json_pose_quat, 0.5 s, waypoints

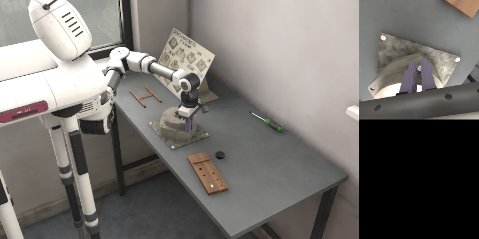R 622 -70 71, 0 0 -100, -87 -49 -1, 9. Base. Camera -118 -1211 1065, 42 70 -57, 85 -52 0
{"arm": {"position": [0.622, -0.070, 0.071], "rotation": [0.003, -0.863, 0.505, -0.001], "gripper": 0.009}, "base": [0.000, 0.000, 0.000]}

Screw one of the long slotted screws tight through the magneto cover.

{"arm": {"position": [0.615, -0.070, 0.070], "rotation": [0.002, -0.435, 0.900, 0.003], "gripper": 0.000}}
